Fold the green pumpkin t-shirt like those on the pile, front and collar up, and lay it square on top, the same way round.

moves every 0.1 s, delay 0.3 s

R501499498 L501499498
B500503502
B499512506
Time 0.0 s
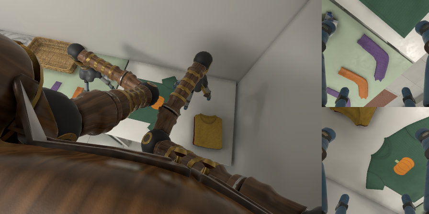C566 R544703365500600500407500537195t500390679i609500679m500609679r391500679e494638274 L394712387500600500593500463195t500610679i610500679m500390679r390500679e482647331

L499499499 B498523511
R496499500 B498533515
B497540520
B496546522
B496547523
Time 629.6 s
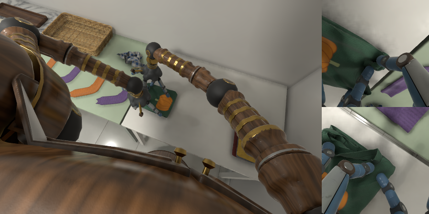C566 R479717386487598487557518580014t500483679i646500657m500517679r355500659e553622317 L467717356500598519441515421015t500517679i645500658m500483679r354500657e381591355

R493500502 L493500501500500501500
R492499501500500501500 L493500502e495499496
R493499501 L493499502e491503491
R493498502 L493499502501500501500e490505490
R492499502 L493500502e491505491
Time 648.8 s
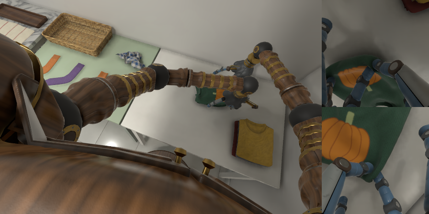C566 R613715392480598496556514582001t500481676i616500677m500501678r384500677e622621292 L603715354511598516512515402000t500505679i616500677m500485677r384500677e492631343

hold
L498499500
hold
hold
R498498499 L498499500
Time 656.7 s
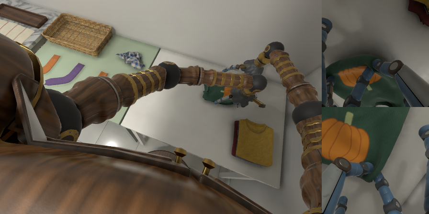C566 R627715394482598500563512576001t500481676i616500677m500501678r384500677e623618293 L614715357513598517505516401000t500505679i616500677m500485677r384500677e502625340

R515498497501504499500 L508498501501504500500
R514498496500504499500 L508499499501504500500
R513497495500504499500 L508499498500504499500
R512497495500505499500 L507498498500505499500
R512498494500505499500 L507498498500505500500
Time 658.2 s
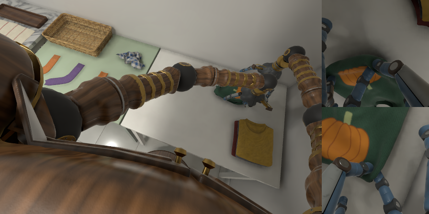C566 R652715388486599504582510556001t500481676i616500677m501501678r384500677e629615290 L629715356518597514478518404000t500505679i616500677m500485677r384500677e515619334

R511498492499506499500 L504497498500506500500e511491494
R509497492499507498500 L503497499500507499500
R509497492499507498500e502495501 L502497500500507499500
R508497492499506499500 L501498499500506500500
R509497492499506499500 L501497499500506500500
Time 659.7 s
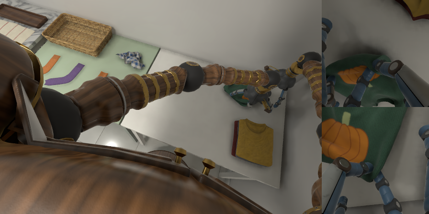C566 R668713375493600502597506522001t500481676i616500677m501501678r384500677e637617278 L636713354522597506445518418000t500505679i616500677m499485677r384500677e521615331

R502497487499506499500 L498497495500506500500
R502497487499506500500 L497497495500506500500
R501497487499506500500e503499494 L496496494500506500500
R500497487499506499500 L496497495500506500500
R499497492499504500500 L497498497
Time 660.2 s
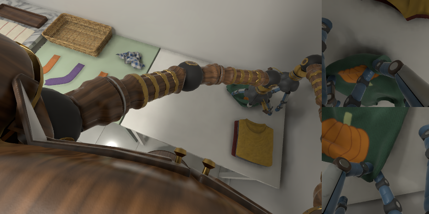C566 R670712370494600501599506512001t500481676i616500677m502501678r384500677e640619272 L636713352523597504436518425000t500504678i616500677m499485677r384500677e520615331

hold
hold
hold
hold
hold
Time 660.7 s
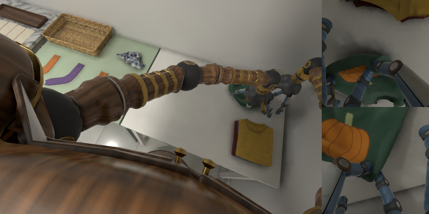C566 R672711365494600500600506502001t500481676i616500677m502501678r384500677e641620267 L635712350523597502430518431000t500504678i616500677m499485677r384500677e519615333

L498497498
R498498499 L497497498
hold
hold
hold
R499498499
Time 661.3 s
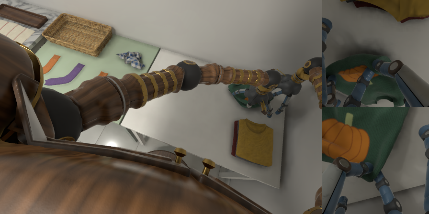C566 R671711365494600500600506502001t500481676i616500677m502501678r384500677e641619267 L635711350523597502430518431000t500504678i616500677m499485677r384500677e518615333

hold
Re492507506
Re487513506
R497499499500500499500e487513507
Re487510508
Re487509509
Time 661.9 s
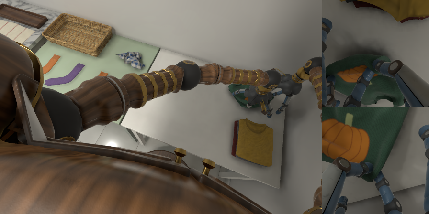C566 R671711365494600500600506502001t500481676i616500677m502501678r384500677e640621267 L635711350523597502430518431000t500504678i616500677m499485677r384500677e518615333

Re488509509
hold
hold
hold
R499499499
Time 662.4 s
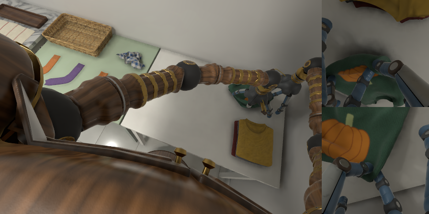C566 R671711365495600500600505502001t500481676i616500677m502501678r384500677e634628268 L635712350523597502430518431000t500504678i616500677m499485677r384500677e519615333

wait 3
R499498494499503500500 L498498497500503499500
R501497488499506500500 L498497496500506499500
R501497485499507500500 L497496495500507500500
R501496486498506500500 L497496494500507500500
R500496487498506499500 L497496495500507500500
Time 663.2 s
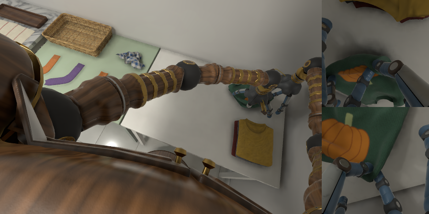C566 R671711364495600499600505501001t500481676i616500677m502501678r384500677e634629268 L635711349523597502429518432000t500504678i616500677m499485677r384500677e518616333

R500496487498506499500 L497496496500506500500
R499496487498506500500 L497495496500506500500e503494500
R499495487499506500500m498468475 L496495495500506500500
R499495487499506500500 L496495495500505500500
R497496487499505500500 L496496494500505500500
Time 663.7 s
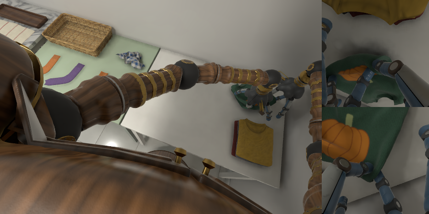C566 R673710357496600497599504488000t500481676i616500677m502501678r384500677e634632262 L635710347524597499421518442000t500504678i616500677m499485677r384500677e517616334

R497495487499505500500 L495495495500506500500
R496495487499506500500 L495495495500506500500
R496494488499505500500 L495495495500505500500
R496495488499505500500 L495495494500505500500
R496495487499505500500 L495494494500505500500
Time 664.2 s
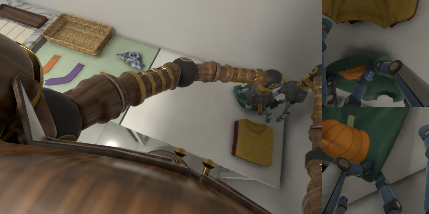C566 R672708350495600496597504478000t500481676i616500677m502501678r384500677e633636256 L634708344523597496415519451000t500504678i616500677m499485677r384500677e515615337

R496494487499505500500 L494494494500505500500
R496494488499505500500 L495494494501505500500
R495494488499505500500 L495494495501505500500
R496494488499505500500 L495493495500505500500
R496494489499504500500 L495494495500504500500
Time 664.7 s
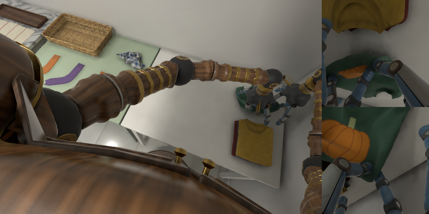C566 R671706344495600496595504468000t500481676i616500677m502501678r384500677e632640251 L632706342523597494411519459000t500504678i616500677m499485677r384500677e513616339

R496495489500503500500 L496495495500504500500
R496495489500503500500 L496495495500504500500
R496494490500504500500 L496494495500503500500
R495495491499504500500e501500496 L495495495500503500500
R495495492499503500500 L495495496500503500500
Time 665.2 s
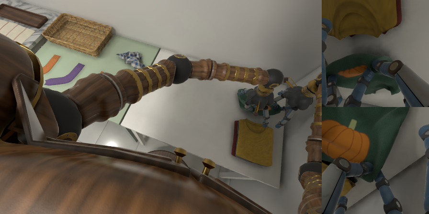C566 R669703338495600496592503460000t500481676i616500677m502501678r384500677e630643246 L630703339523597494407519467000t500504678i616500677m498485677r384500677e511616341

R495495492500503500500 L496495495500503500500
R495496492 L496496496500503500500
R496496493500502500500 L496496496
R497497496 L496497497500501500500
hold
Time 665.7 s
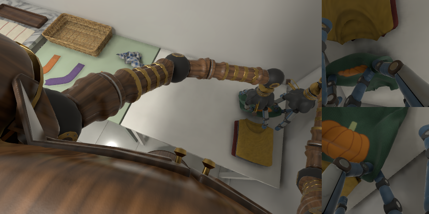C566 R667701333494600496589503454000t500481676i616500677m502501678r384500677e628645241 L629701337522597492406519473000t500504678i616500677m498485677r384500677e509616342

R499499499499500500500
L499499500
hold
hold
R497498496501501500500 L498498498500501500500
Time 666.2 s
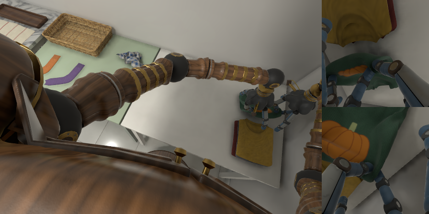C566 R667700331494600496588503453000t500481676i616500677m502501678r384500677e628646240 L628700336522597492405519475000t500504678i616500677m498485677r384500677e508616343

R496497492501503500500 L497498496501502500500
R495497491501503500500 L496498495501503500500
R495497491501503500500 L495498495501503500500
R495498491501503500500 L496497495500503500500
R495498492501502500500 L496497495500502500500
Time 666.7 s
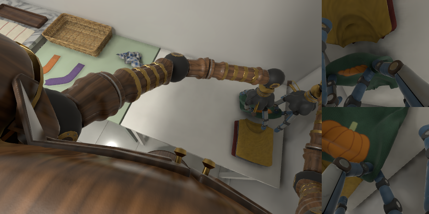C566 R666700330494600496587503451000t500481676i616500677m502501678r384500677e626648239 L627700336522597492405519477000t500504678i616500677m498485677r384500677e508616343

R495498492501502500500 L495498495501502500500e501497501
R495498492501503500500 L495498495501503500500
R495498491501503500500 L496497495
R495497491501502499500 L495498495500502500500
R495497492501502499500 L495498494501502500500
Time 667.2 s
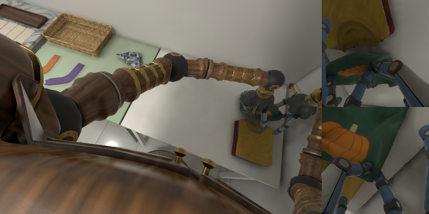C566 R664699326494600499585505447000t500481676i616500677m502501678r384500677e623651235 L626700333521597492404519481000t500504678i616500677m498485677r384500677e507616344

R494498492501502500500e497503494 L495498494501502500500
R494498492501502500500 L495498495501502500500
R495498491501502500500 L495498495500502500500
R494498492 L495498494500502500500
R494498491500502500500 L495498494501502499500
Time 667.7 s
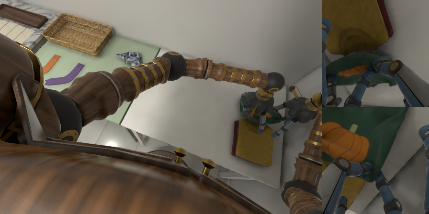C566 R662699322495600502582505443000t500481676i616500677m502501678r384500677e618655231 L624699331521598493403520486000t500504678i616500677m498485677r384500677e506617345

R494498491500502499500 L495498494501502499500
R494498492501502499500 L494498494501502500500
R495498492 L494498494
R495498492500501500500 L495498494500501500500
R496499495500501500500 L496498496500501500500
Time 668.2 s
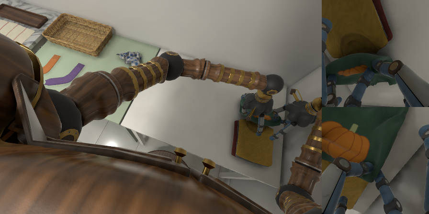C566 R660698317495600503580506440000t500481676i616500677m502501678r384500677e614658227 L622698328522597493403521490000t500504678i616500677m498485677r384500677e504618346

hold
L499499499
hold
hold
R498498499
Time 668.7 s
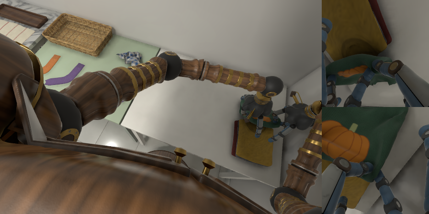C566 R658698315496600504579506439000t500481676i616500677m502501678r384500677e610660226 L621698326521598493402521492000t500504678i616500677m498485677r384500677e503618346

L499499500
hold
L499499500
hold
hold
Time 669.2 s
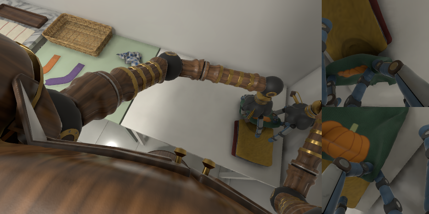C566 R658698315496600504579506439000t500481676i616500677m502501678r384500677e610660226 L621698326521598493402520492000t500504678i616500677m498485677r384500677e503618346

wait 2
B496500500
B484500500
R498498498501500500500 B472500500
B467500500
B474500500
hold
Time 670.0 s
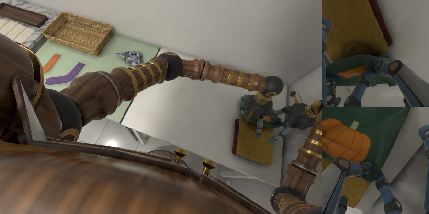C566 R657699313495600504579506439000t500481676i616500677m502501678r384500677e610660225 L620699325521598493402520491000t500504678i616500677m498485677r384500677e503618345

hold
L502504508499500500500
hold
hold
R497495494
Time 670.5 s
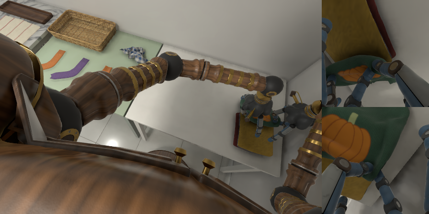C565 R659698316496600505579507439000t500481676i616500677m502501678r384500677e612660229 L622698328521598494402521492000t500504678i616500677m498485677r384500677e504618349

hold
hold
hold
hold
hold
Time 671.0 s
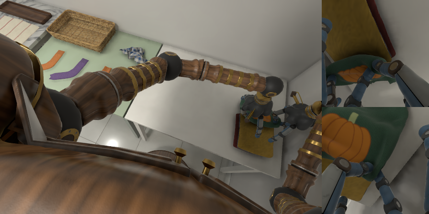C566 R658698315496600505579507439000t500481676i616500677m502501678r384500677e610660226 L621698326521597493403521492000t500504678i616500677m498485677r384500677e503618347

hold
hold
hold
hold
hold
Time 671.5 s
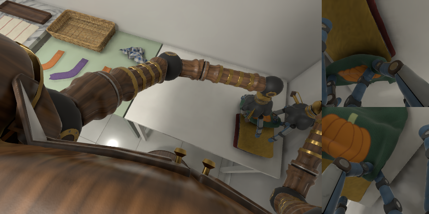C566 R658698315496600505579506439000t500481676i616500677m502501678r384500677e610660226 L621698326521597493403521492000t500504678i616500677m498485677r384500677e503618346

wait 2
R498498499 L498498499
R498497499 L498497499
R499497499
R499497499e502495501 L499497499e503496498
R499496499e502494501 L499496499e503495498
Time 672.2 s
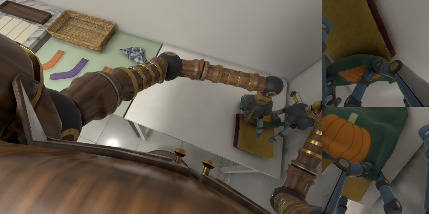C566 R658698315496600505579506439000t500481676i616500677m502501678r384500677e610660226 L621698326521597493403521492000t500504678i616500677m498485677r384500677e503618346

R499495499e502494501 L499495499e503495498
R498495499e502495501 L498496499e502496498
R498495500e502495501 L498495500e502496499
R499495500e503495502 L498495500e502495499
R499494499e503494502 L499494500e503495499
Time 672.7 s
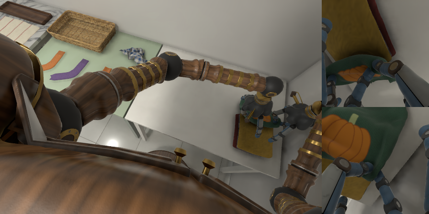C566 R658698314495600505579506439000t500481676i616500677m502501678r384500677e610660226 L621698326521597493403521492000t500504678i616500677m498485677r384500677e503618346

R499493499e502493501 L499493499e503494498
R499494499e502493501 L499494499e503494498
R499494499e503494501 L498494499e502495498
R498494499e503494501 L498494499e502495499
R498493500e503494501 L499494500e502494499
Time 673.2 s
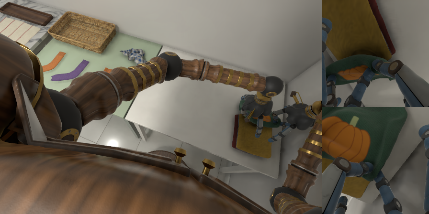C566 R658698314496600505579506439000t500481676i616500677m502501678r384500677e610660226 L621698326521597493403521492000t500504678i616500677m498485677r384500677e503618346

R499494500e502493502 L499494500e503494498
R499494499e502494502 L498494499e502495498
R498494499e502494501 L498494499e502495499
R498494499e503495501 L498495499e503495499
R499495499e503494501 L499495499e503495498
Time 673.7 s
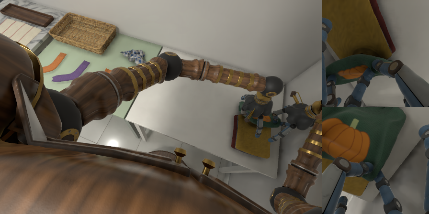C566 R658698315495600505579506439000t500481676i616500677m502501678r384500677e610660226 L621698326521597493403521492000t500504678i616500677m498485677r384500677e503619346

R499496499e503495501 L499495499e503496498
R499496499e503495502 L499495500e502496499
R499496500e502496502 L498496500
R498496500e502496502
R498497499 L498498499
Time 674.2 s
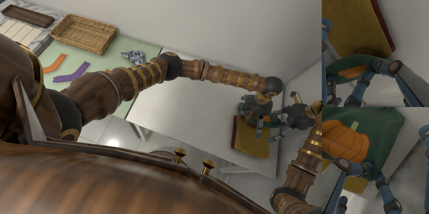C566 R658698314496600505579506439000t500481676i616500677m502501678r384500677e610660226 L621698326521597493403521492000t500504678i616500677m498485677r384500677e503618346

hold
L499498499
hold
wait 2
B499500500
B496500500
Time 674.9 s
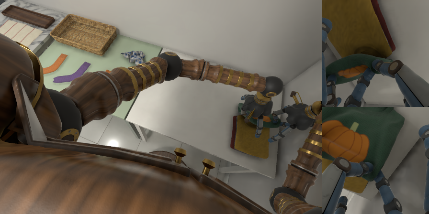C566 R658698314495600505579506439000t500481676i616500677m502501678r384500677e610660226 L621698326521597493403521492000t500504678i616500677m498485677r384500677e503618346

B493500500
B490500500
B489500500
B489500500
B492500500
R499499501 B495500500
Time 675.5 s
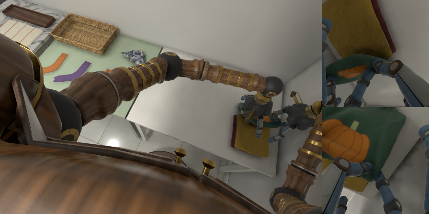C566 R658698314495600505579506439000t500481676i616500677m502501678r384500677e610660225 L621698326521597493403521492000t500504678i616500677m498485677r384500677e502618346

hold
hold
hold
hold
hold
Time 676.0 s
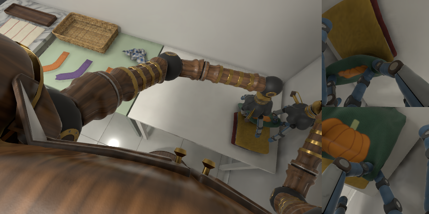C566 R658698315496600505579506439000t500481676i616500677m502501678r384500677e610660226 L621698326521597493403521492000t500504678i616500677m498485677r384500677e503618347

hold
hold
hold
hold
hold
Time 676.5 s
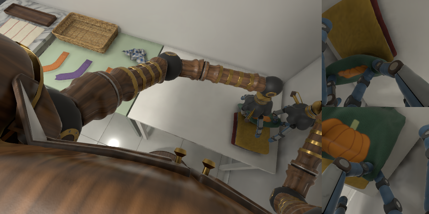C566 R658698315496600505579506439000t500481676i616500677m502501678r384500677e610660226 L621698326521597493403521492000t500504678i616500677m498485677r384500677e503618346

B497500500
B493500500
B490500500
B489500500
B488500500
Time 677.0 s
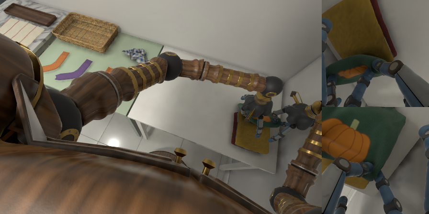C566 R658698314495600505579506439000t500481676i616500677m502501678r384500677e610660225 L621698326521597493402521492000t500504678i616500677m498485677r384500677e503618346

B489500500
B492500500
hold
hold
hold
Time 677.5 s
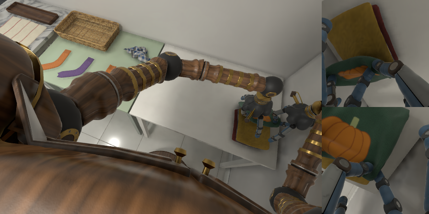C566 R658698315496600505579507439000t500481676i616500677m502501678r384500677e610660226 L621698326521597493403521492000t500504678i616500677m498485677r384500677e503618346

hold
hold
hold
hold
hold
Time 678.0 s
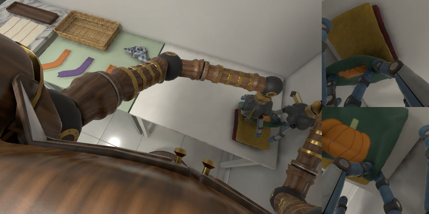C566 R658698315495600505579506439000t500481676i616500677m502501678r384500677e610660225 L621698326521597493403521492000t500504678i616500677m498485677r384500677e503618346

hold
B499500500
B497500500
B494500500
B491500500
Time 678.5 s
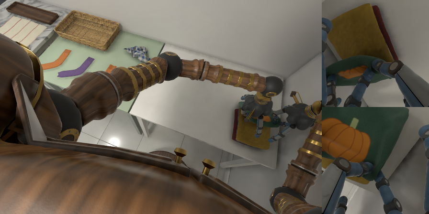C566 R658698315495600505579506439000t500481676i616500677m502501678r384500677e610660226 L621698326521597493403521492000t500504678i616500677m498485677r384500677e503618346

B489500500
B487500500
B486499500
B486499500
B488500500
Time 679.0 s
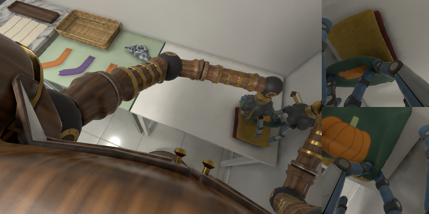C566 R658698314496600505579506439000t500481676i616500677m502500678r384500677e610660226 L621698326521597493403521492000t500504678i616500677m498485677r384500677e503618347

B490500500
B492500500
B495500500
hold
hold
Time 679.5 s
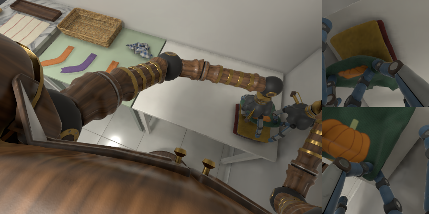C566 R658698315496600505579506439000t500481676i616500677m502500678r384500677e610660227 L621698326521597493403521492000t500504678i616500677m498485677r384500677e503618347

hold
hold
hold
hold
hold
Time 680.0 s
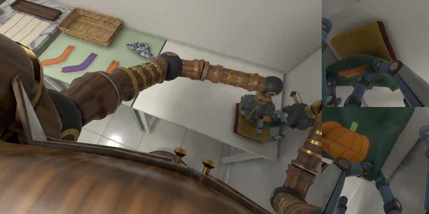C566 R658698315495600505579506439000t500481676i616500677m502500678r384500677e610660226 L621698326521597493403521492000t500504678i616500677m498485677r384500677e503618346

hold
hold
hold
hold
hold
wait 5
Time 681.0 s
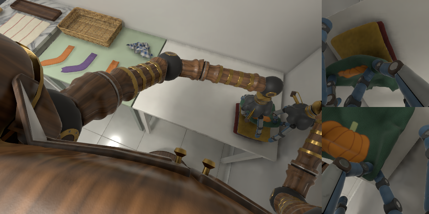C566 R658698315496600505579506439000t500481676i616500677m503500678r384500677e610660226 L621698326521597493403521492000t500504678i616500677m498485677r384500677e503618346

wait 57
R498501496 L497500497
R497503493500501499500 L496502494500501500500
R496504492 L496504492
R496504492499501500500 L496503493
R497504493 L496504493
R497504493 L497504494500501499500
R497504493 L497505494
R496504493499500500500 L497504494
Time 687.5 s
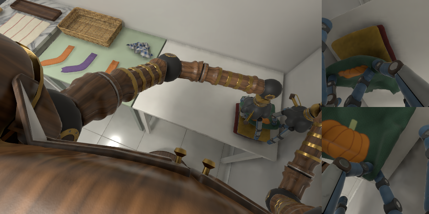C566 R657700312496600505578506438000t500481676i616500677m503500678r384500677e607662224 L620700323521597493402521493000t500504678i616500677m498485677r384500677e502620346

R496504494 L497504494
R497504495 L497504494
R498505495 L497505495
R497505495499501500500 L497505495
R497505495 L497505495
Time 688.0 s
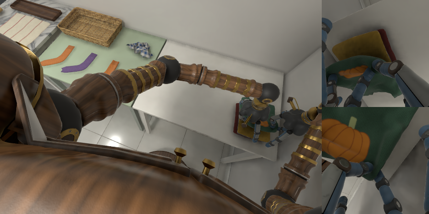C566 R656703308496600503578505438000t500481676i616500677m503500678r384500677e603664223 L619703320522597493403521494000t500504678i616500677m498485677r384500677e501622345

R498505495 L497505495
R498505495500500501500 L497506495500500501500
R498505495 L497506496
R498506495 L498506496
R497506496e500500497 L498505497501501500500
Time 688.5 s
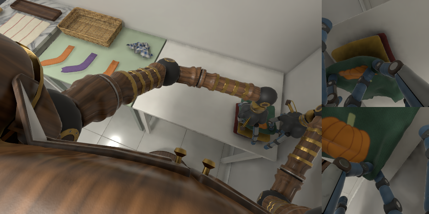C566 R655706306496600503578505437000t500481676i616500677m503500678r384500677e600665223 L618706318522597493403521494000t500504678i616500677m498485677r384500677e501624343

R497506496 L498505497
R498506496499500500500 L498506497500500500500
R498506497499500501500 L498507496
R498506497500500501500 L498506497e505499498
hold
